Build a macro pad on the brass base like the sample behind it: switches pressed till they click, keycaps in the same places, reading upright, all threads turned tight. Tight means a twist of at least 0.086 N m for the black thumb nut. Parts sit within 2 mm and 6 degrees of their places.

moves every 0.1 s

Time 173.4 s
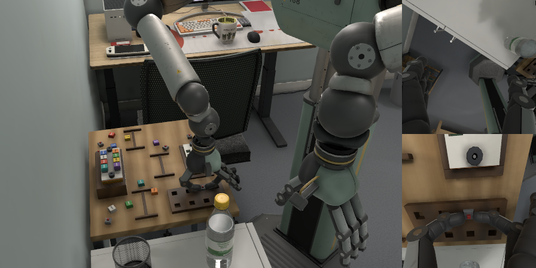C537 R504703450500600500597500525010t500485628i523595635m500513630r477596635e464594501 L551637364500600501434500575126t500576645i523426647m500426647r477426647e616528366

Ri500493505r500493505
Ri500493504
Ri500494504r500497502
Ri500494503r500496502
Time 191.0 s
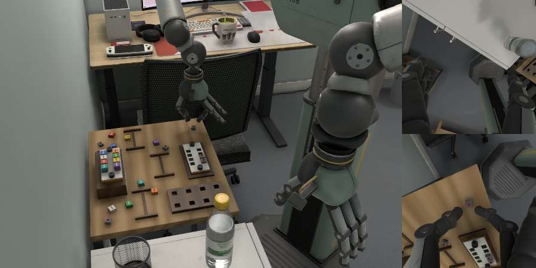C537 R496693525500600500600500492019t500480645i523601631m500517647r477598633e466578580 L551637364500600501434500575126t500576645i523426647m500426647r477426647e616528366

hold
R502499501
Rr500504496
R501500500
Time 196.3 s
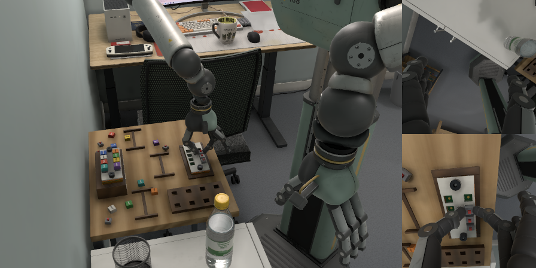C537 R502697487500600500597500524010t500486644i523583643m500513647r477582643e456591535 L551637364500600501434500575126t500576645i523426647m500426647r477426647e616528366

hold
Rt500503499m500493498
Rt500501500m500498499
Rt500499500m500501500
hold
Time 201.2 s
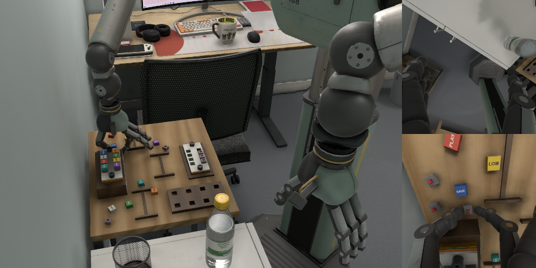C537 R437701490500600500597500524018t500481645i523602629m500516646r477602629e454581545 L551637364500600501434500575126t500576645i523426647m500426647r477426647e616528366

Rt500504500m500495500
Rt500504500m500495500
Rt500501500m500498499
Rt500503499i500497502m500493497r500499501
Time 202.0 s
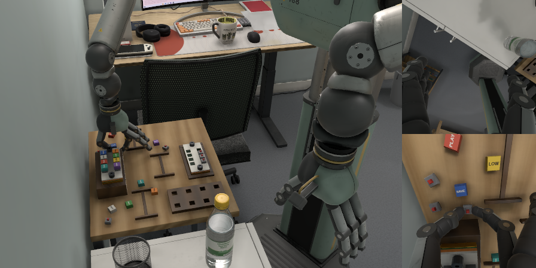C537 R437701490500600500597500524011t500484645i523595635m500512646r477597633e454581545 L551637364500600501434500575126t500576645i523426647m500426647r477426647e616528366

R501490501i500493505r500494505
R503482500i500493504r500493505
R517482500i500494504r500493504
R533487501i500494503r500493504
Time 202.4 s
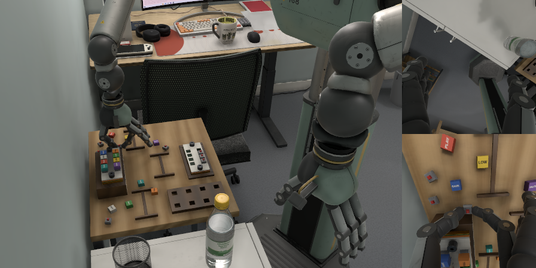C537 R442695490500600500597500524011t500484645i523588640m500512646r477589639e454579548 L551637364500600501434500575126t500576645i523426647m500426647r477426647e616528366

R547493502i500494503r500493504
R554496502
R557498502
R557498501r500497502e500504496
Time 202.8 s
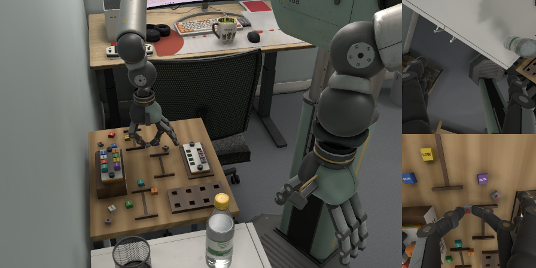C537 R465693491500600500597500524011t500484645i523582643m500512646r477584642e455580552 L551637364500600501434500575126t500576645i523426647m500426647r477426647e616528366

R556498501
R556497501
R557498502
R555498502
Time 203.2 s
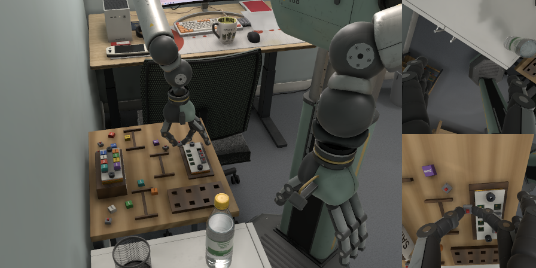C537 R489692492500600500597500524011t500484645i523582643m500512646r477582643e455583548 L551637364500600501434500575126t500576645i523426647m500426647r477426647e616528366

R547498501
R537498501
R520499501e500503484
R507500501e500500492
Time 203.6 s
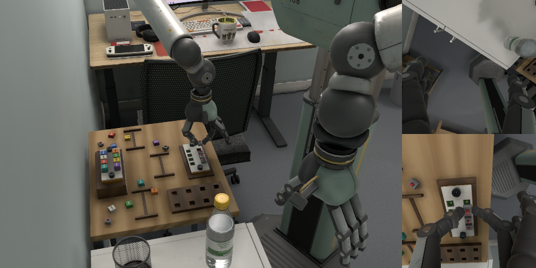C537 R502692492500600500597500524011t500484645i523582643m500512646r477582643e455588540 L551637364500600501434500575126t500576645i523426647m500426647r477426647e616528366

hold
hold
R500499501
hold
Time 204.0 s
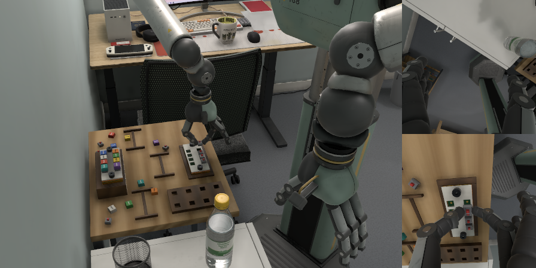C537 R502692492500600500597500524011t500484645i523582643m500512646r477582643e455587540 L551637364500600501434500575126t500576645i523426647m500426647r477426647e616528366

R500503500
R499511500501501500500
R499514501
R500511501
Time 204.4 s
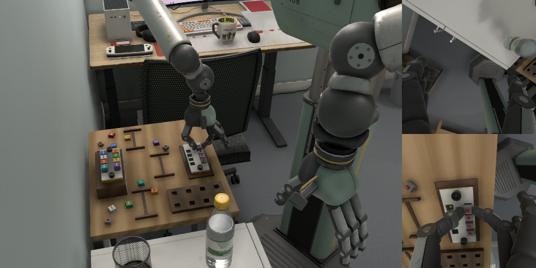C537 R501696492500600501597499523011t500484645i523582643m500512646r477582643e456590540 L551637364500600501434500575126t500576645i523426647m500426647r477426647e616528366

R501506500m500493498
hold
R501501501
hold
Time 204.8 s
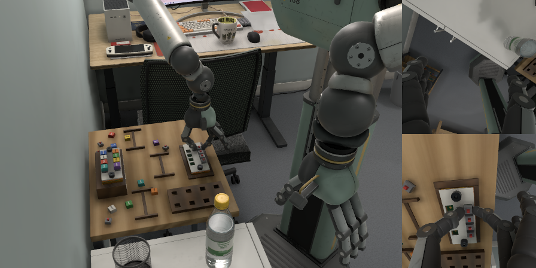C537 R501697492500600500597500523011t500484644i523582643m500512647r477582643e456590539 L551637364500600501434500575126t500576645i523426647m500426647r477426647e616528366

hold
Rt500502499m500496498
Rt500499500m500499500
Rm500501500
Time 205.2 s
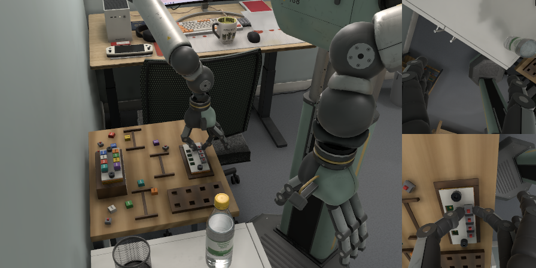C537 R501697492500600500597500523012t500484644i523582643m500513647r477582643e456590540 L551637364500600501434500575126t500576645i523426647m500426647r477426647e616528366

Rt500499500
Rt500498500m500501499
hold
Rt500496501m500503500
Rt500495501m500502500
Rt500495501
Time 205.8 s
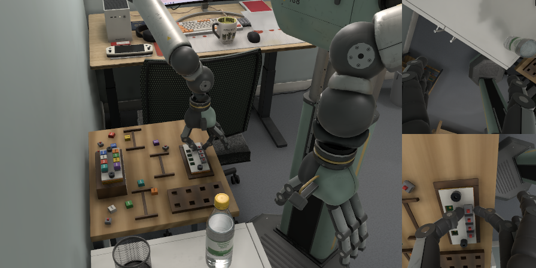C537 R501697492500600500597500523015t500483644i523582643m500516647r477582643e456590540 L551637364500600501434500575126t500576645i523426647m500426647r477426647e616528366

Rt500495501
Rt500495501
hold
Rt500495501
R500494501
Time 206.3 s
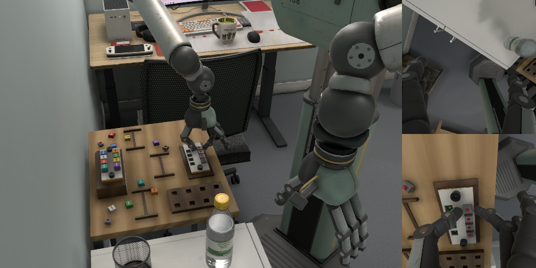C537 R501697492500600500597500523019t500479644i523582643m500516647r477582643e456590539 L551637364500600501434500575126t500576645i523426647m500426647r477426647e616528366

R500483501
R501481501t500501501i500508496m500502500r500508496
R501489501t500503500i500512493r500513492
Rt500504500i500513491m500501500r500513491
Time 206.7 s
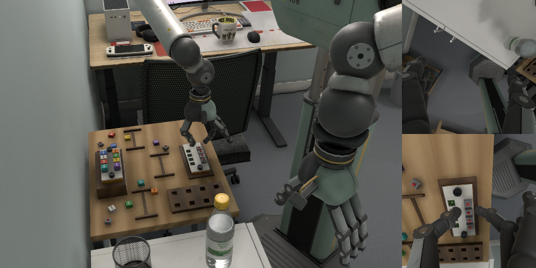C537 R501691492500600500597500523022t500479645i523591638m500518647r477591639e455587540 L551637364500600501434500575126t500576645i523426647m500426647r477426647e616528366

Ri500512491r500510492
Ri500509493r500509493
Rr500507495
R500500502t500501500i500504497m500498500r500505496
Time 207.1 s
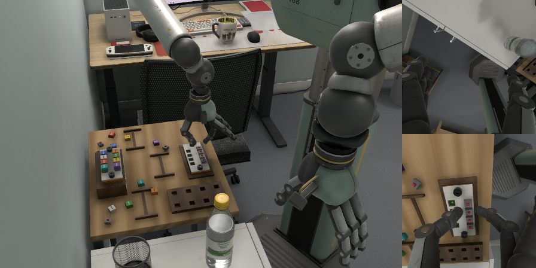C537 R501691492500600501597500523019t500481645i523601630m500518647r477602630e455587540 L551637364500600501434500575126t500576645i523426647m500426647r477426647e616528366

R499499508t500505500m500495500
R498499516
R498499521499499500500t500505500m500495500
R498499521t500505500m500495500
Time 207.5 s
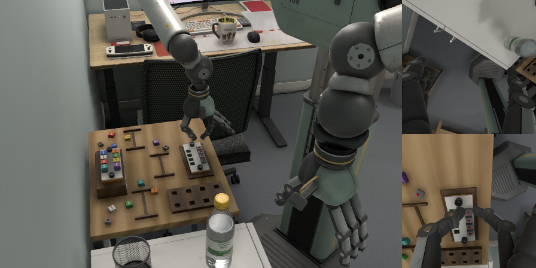C537 R500691498500600500597500524010t500485645i523603629m500513647r477603629e456586547 L551637364500600501434500575126t500576645i523426647m500426647r477426647e616528366

R498500514t500505500m500495500
Rt500505500m500495500
Rt500505500m500495500
Rt500505500m500495500
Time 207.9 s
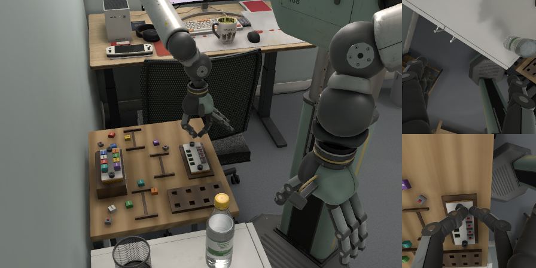C537 R499691500500600500597500524000t500491645i523603629m500507647r477603629e456586551 L551637364500600501434500575126t500576645i523426647m500426647r477426647e616528366

R501499500t500501500m500498500
Rt500508497i500498501m500487494r500498502
R502500498t500512494i500494505m500481490r500494505
R503502491t500514493i500494505m500479488r500494505
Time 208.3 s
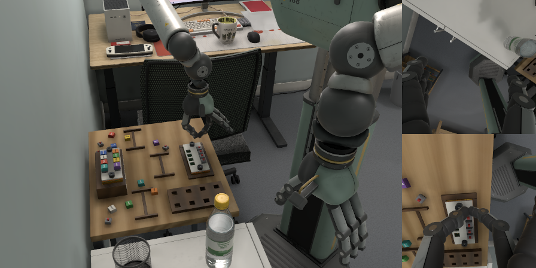C537 R500691499500600500597500524000t500492645i523599632m500505646r477599632e456586551 L551637364500600501434500575126t500576645i523426647m500426647r477426647e616528366

R505502482t500507497i500494505m500489495r500494505e498504472
R506501474t500502499i500494505m500496498r500494505
R507500468500499501500i500493505r500494505
R508499465t500502499m500496498
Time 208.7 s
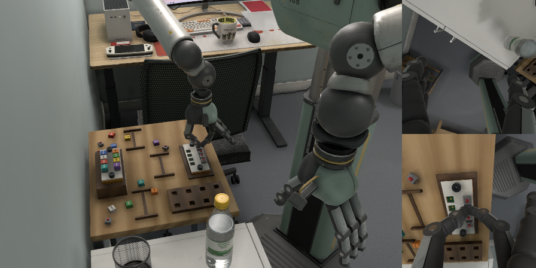C537 R503692487500600500597500525000t500492645i523592638m500506647r477593637e455588537 L551637364500600501434500575126t500576645i523426647m500426647r477426647e616528366

R509499467500500500500t500502499i500498501m500496498r500500499
R507499474i500499501r500503498
R504500484
R502503494i500499500r500504497
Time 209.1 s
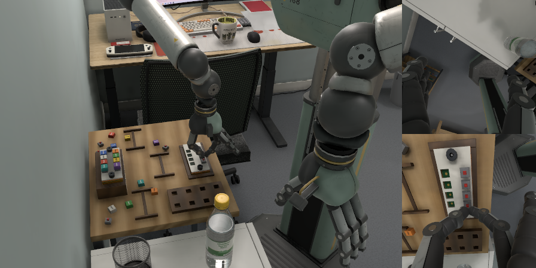C537 R505692477500600500597500524000t500492645i523591639m500506646r477593637e457590524 L551637364500600501434500575126t500576645i523426647m500426647r477426647e616528366

R501507500i500502499
R500510502i500502498
R500511502i500500499
R501511502i500503498
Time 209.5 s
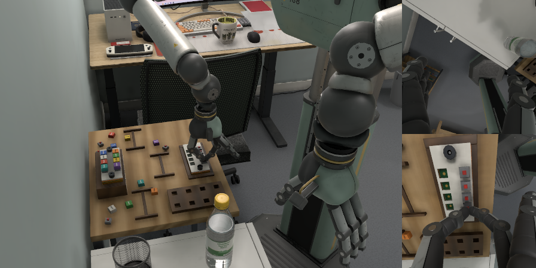C537 R505696477500600500597500524000t500492644i523589640m500507646r477594637e457592524 L551637364500600501434500575126t500576645i523426647m500426647r477426647e616528366

R501511502t500504498i500506495m500492497r500503497
Ri500509493r500504497
R501504502
R500494502i500506495m500491497r500505496e499494496
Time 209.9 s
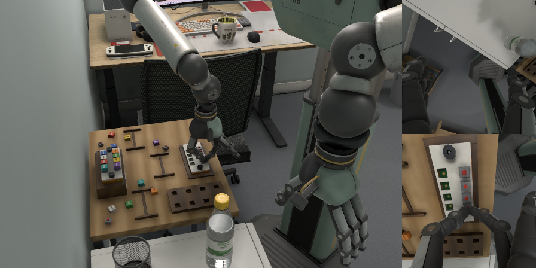C537 R505696477500600500597500524000t500492644i523593637m500506646r477596635e457593524 L551637364500600501434500575126t500576645i523426647m500426647r477426647e616528366

R500488504t500504499m500492497
R500489507t500504499i500505496m500493497
R499493511t500506498m500491496
R498497513t500507498i500504497m500490495r500501499
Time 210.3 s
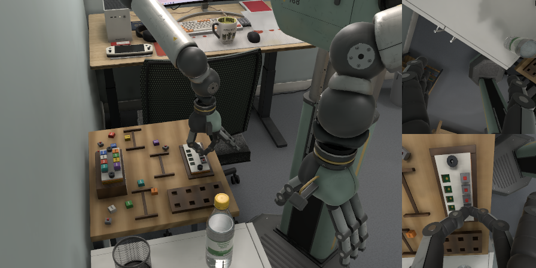C537 R504692480500600500597500524000t500492644i523596635m500505646r477597634e456590526 L551637364500600501434500575126t500576645i523426647m500426647r477426647e616528366

R498500511t500508497m500488494
R499504506i500501499m500486494
R500507502t500509496m500485492r500501499
R500510500t500506497i500497503m500488494r500498501
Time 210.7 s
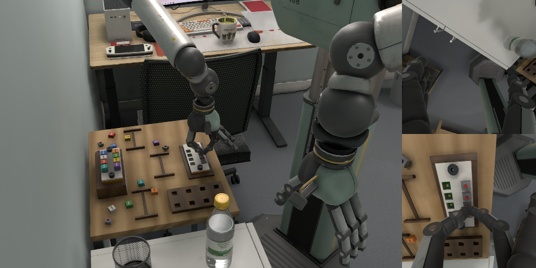C537 R504694482500600500597500524000t500493644i523597634m500505647r477595636e456590529 L551637364500600501434500575126t500576645i523426647m500426647r477426647e616528366

R501511500t500501499i500494504m500496498r500497502
R501511502i500496503m500498499r500499500
R501511502t500502499i500501499m500494497r500505496
Ri500507495r500508494
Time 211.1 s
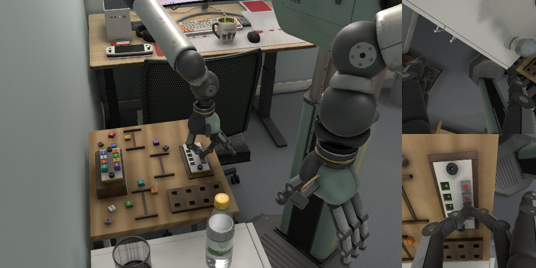C537 R504696482500600500597501524000t500494642i523591639m500504645r477590639e456591529 L551637364500600501434500575126t500576645i523426647m500426647r477426647e616528366

R501505502t500503500
R501494502i500506495r500507495
R500489504i500504497m500493498r500505496
R499489507t500504499m500492497
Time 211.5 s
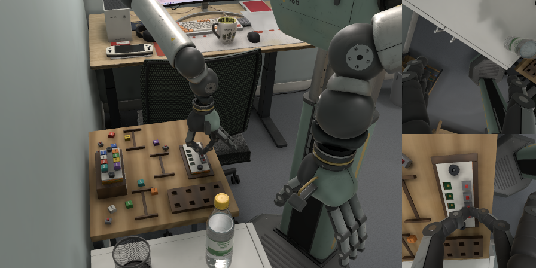C537 R503693483500600500597500524000t500493643i523596635m500505646r477597634e456590530 L550637364500600501434500575126t500576645i523426647m500426647r477426647e616528366

R500493510t500505499m500490496
R499497513t500506498m500489495
R498501511t500507497i500500499m500487494r500499501
R498504506t500508497i500499500m500485493
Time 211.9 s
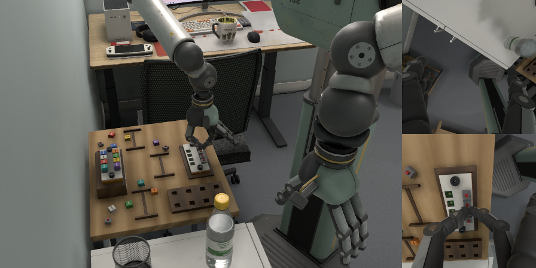C537 R503692487500600500597500524000t500493644i523597634m500506646r477598633e456589534 L551637364500600501434500575126t500576645i523426647m500426647r477426647e616528366

R500507502t500509496m500484492
R501510501t500506497i500498501m500488494r500496503
R501511501t500501499i500499501m500496498r500495504
R501511501i500501499r500497502
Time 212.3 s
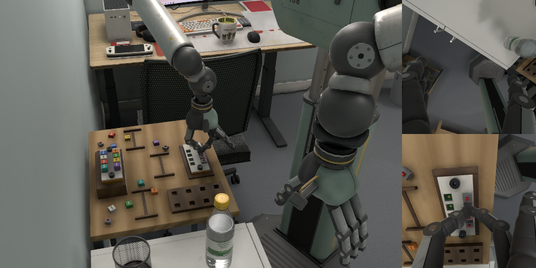C537 R502696487500600500597500524000t500494643i523591639m500505646r477594636e456591535 L551637364500600501434500575126t500576645i523426647m500426647r477426647e616528366

R502511501t500502499i500505496m500493497r500501499
Rt500502500i500506495r500503497
R501505501i500507494r500506496
R501494501
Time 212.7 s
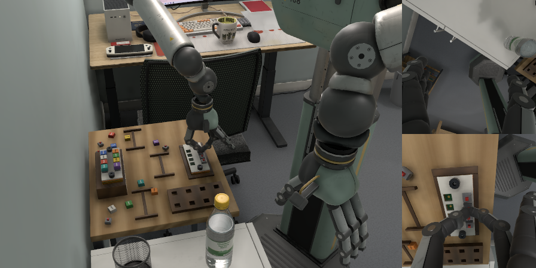C537 R502695487500600500597500524000t500494643i523592638m500505646r477595636e456591535 L551637364500600501434500575126t500576645i523426647m500426647r477426647e615528366

R500489503t500503501i500507495m500492498r500505496e498492500
R499490507t500504500e498491504
R499494511t500505499m500490496r500499500
R499497513t500507497m500488494r500499501
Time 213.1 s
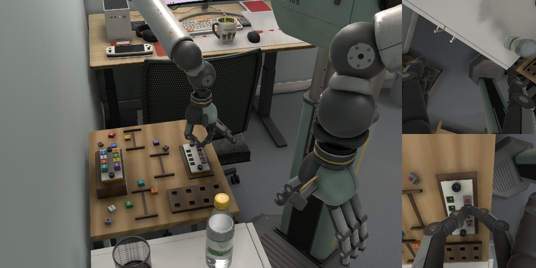C537 R502692490500600500597500524000t500493644i523597634m500506647r477597634e455588537 L551637364500600501434500575126t500576645i523426647m500426647r477426647e616528366

R498500511t500508497i500501499m500486493r500498501
R499504506t500508496m500485492r500497502
R500507501t500509496m500484492r500498501
R501510500t500506497i500498501m500487494r500493504
